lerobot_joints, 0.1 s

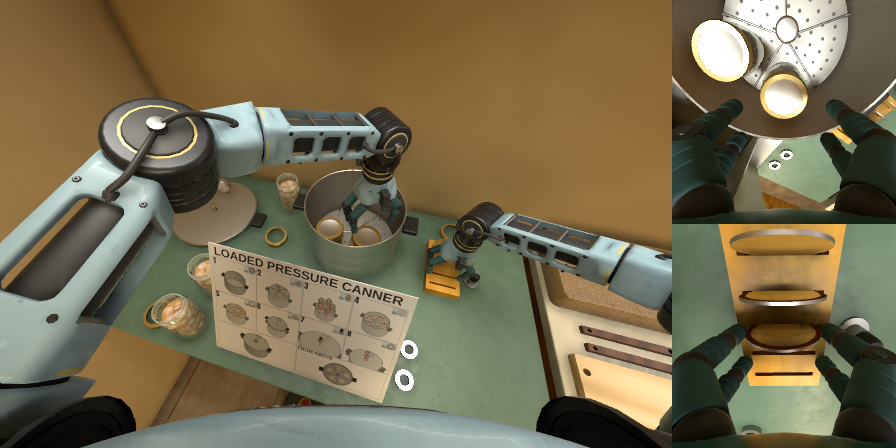R joints 60 60 -90 93 -108 66 -36, 448 -315 45, 0 0 -100, -28 -96 0, 67, tips 18 -42 131, 19 41 131, -19 41 131, -19 -41 131. L joints 100 -7 -111 63 -71 75 -5, 490 -82 228, 0 0 -100, 34 -94 0, 77, tips 19 47 131, 19 -46 131, -19 -47 131, -19 47 131. Torso joints 752. Base. Head 0 53. Camera 128 -2 684, 60 0 -80, 0 -100 0
{"right_j1.pos": 60.1, "right_j2.pos": 59.6, "right_j3.pos": -89.6, "right_j4.pos": 93.3, "right_j5.pos": -107.8, "right_j6.pos": 66.0, "right_j7.pos": -36.4, "right_grip.pos": 60, "right_thumb_x.pos": 18.5, "right_thumb_y.pos": -42.0, "right_thumb_z.pos": 131.4, "right_index_x.pos": 18.6, "right_index_y.pos": 41.4, "right_index_z.pos": 131.3, "right_middle_x.pos": -18.6, "right_middle_y.pos": 40.9, "right_middle_z.pos": 131.2, "right_ring_x.pos": -18.6, "right_ring_y.pos": -41.3, "right_ring_z.pos": 131.3, "left_j1.pos": 99.8, "left_j2.pos": -6.6, "left_j3.pos": -110.6, "left_j4.pos": 62.7, "left_j5.pos": -71.0, "left_j6.pos": 75.4, "left_j7.pos": -5.1, "left_grip.pos": 69, "left_thumb_x.pos": 19.0, "left_thumb_y.pos": 46.9, "left_thumb_z.pos": 131.2, "left_index_x.pos": 18.6, "left_index_y.pos": -46.4, "left_index_z.pos": 131.1, "left_middle_x.pos": -18.6, "left_middle_y.pos": -46.6, "left_middle_z.pos": 131.0, "left_ring_x.pos": -18.6, "left_ring_y.pos": 46.9, "left_ring_z.pos": 131.0, "t1.pos": 752.4, "forward.pos": 0.0, "left.pos": 0.0, "turn_left.pos": 0.0, "pan.pos": 0.0, "tilt.pos": 53.0}

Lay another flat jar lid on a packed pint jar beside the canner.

{"right_j1.pos": 60.1, "right_j2.pos": 59.6, "right_j3.pos": -89.6, "right_j4.pos": 93.3, "right_j5.pos": -107.8, "right_j6.pos": 66.0, "right_j7.pos": -36.4, "right_grip.pos": 45, "right_thumb_x.pos": 18.5, "right_thumb_y.pos": -38.1, "right_thumb_z.pos": 131.4, "right_index_x.pos": 18.6, "right_index_y.pos": 37.0, "right_index_z.pos": 131.2, "right_middle_x.pos": -18.6, "right_middle_y.pos": 38.1, "right_middle_z.pos": 131.2, "right_ring_x.pos": -18.6, "right_ring_y.pos": -36.9, "right_ring_z.pos": 131.2, "left_j1.pos": 99.8, "left_j2.pos": -6.6, "left_j3.pos": -110.6, "left_j4.pos": 62.7, "left_j5.pos": -71.0, "left_j6.pos": 75.4, "left_j7.pos": -5.1, "left_grip.pos": 69, "left_thumb_x.pos": 19.0, "left_thumb_y.pos": 47.1, "left_thumb_z.pos": 131.2, "left_index_x.pos": 18.6, "left_index_y.pos": -46.8, "left_index_z.pos": 131.1, "left_middle_x.pos": -18.6, "left_middle_y.pos": -47.0, "left_middle_z.pos": 130.9, "left_ring_x.pos": -18.6, "left_ring_y.pos": 47.2, "left_ring_z.pos": 130.9, "t1.pos": 752.4, "forward.pos": -0.1, "left.pos": -0.1, "turn_left.pos": 0.0, "pan.pos": -0.1, "tilt.pos": 53.0}
